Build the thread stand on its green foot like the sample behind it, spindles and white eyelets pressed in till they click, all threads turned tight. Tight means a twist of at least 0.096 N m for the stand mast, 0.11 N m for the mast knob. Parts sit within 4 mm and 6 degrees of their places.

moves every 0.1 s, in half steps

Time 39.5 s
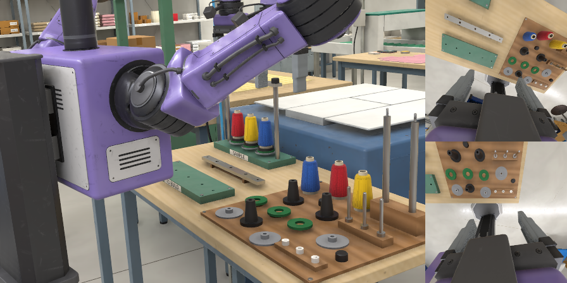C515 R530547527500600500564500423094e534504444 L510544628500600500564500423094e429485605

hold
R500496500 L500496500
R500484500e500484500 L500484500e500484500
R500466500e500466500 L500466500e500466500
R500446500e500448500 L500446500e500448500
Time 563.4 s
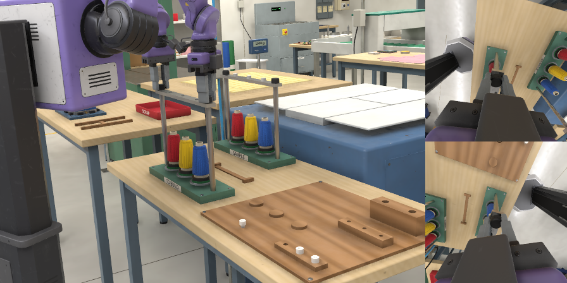C515 R491567619500600501438501422024e460447576 L453567687500600500591500542024e370509689

R502502499497654500500e477504513 L502500499500656500500
R499502498499654498500 L502500499500656500500
R499502498500646500500 L500500500500650500500
R499502498500610500500 L500500500500612500500
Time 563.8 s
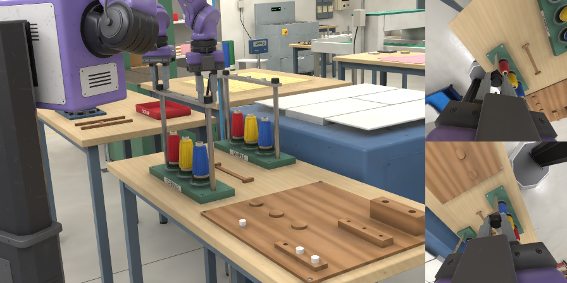C515 R491567619500600500401500488024e455448579 L454567687500600500594500465024e370505689

R499502498498568501500 L500500500500570500500
hold
hold
hold
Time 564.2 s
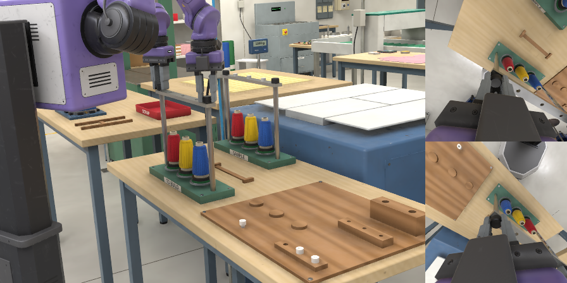C515 R492567619500600500402500518024e452449581 L454567687500600500579500439024e370504689

hold
hold
R499502498500498500513 L500500500500500500512
hold
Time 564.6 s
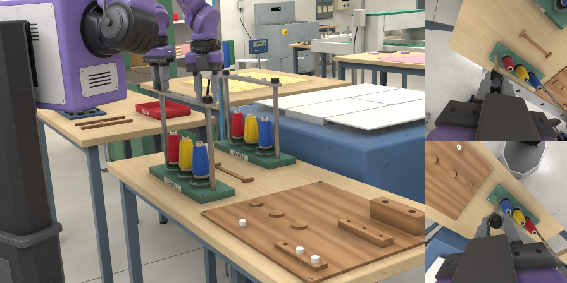C515 R491567619500600500402500518037e452449581 L454567687500600500579500439036e370504689

hold
hold
R500498500498492501500 L500498500500492500500
R500498500498454501500 L500498500500454500500e494514502
R500498500500410500500 L500498500500410500500
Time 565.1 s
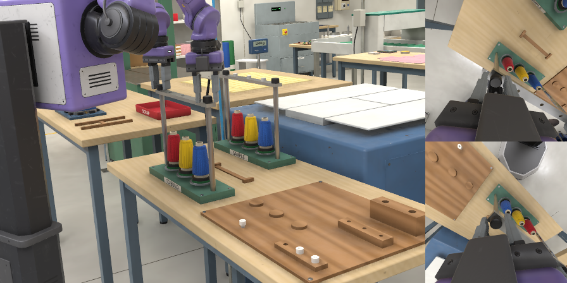C515 R491567619500600500401500513037e452449580 L454567687500600500581500442036e370504689

R500500500500372500500e562486468 L500500500500370500500
R500500500501352502500 L502500499500350500500
R500500500501344502500 L502500499500342500500
R501500502501342502500 L502500499500340500500
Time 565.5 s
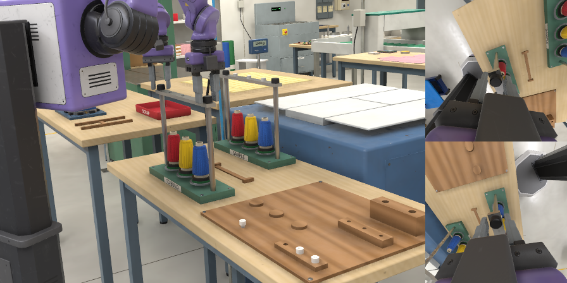C515 R491567619500600500414500448037e462447576 L454567687500600500600500506036e370508689

R501500502500340500500 L500500500500340500500e497530503
R500500500500340500500 L498500501500338500500
R500498500500340500500 L497500500500338500500
R500498500501340502500e580512456 L500500500500338500500
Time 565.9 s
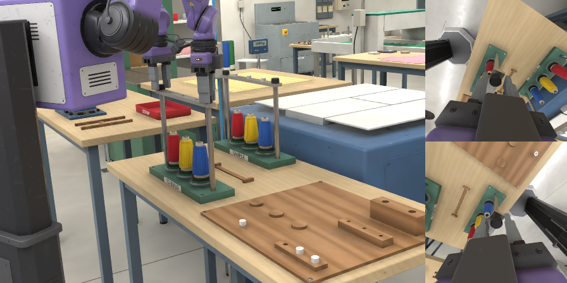C515 R491567619500600500479500402037e472447571 L454567687500600499564501577036e370512690

R500500500501340502500 L500500500500338500500
R500500500501340502500 L500500500500338500500
R501500502500340500500e586528456 L500500500501338502500
R501498502500340500500 L500500500501338502500
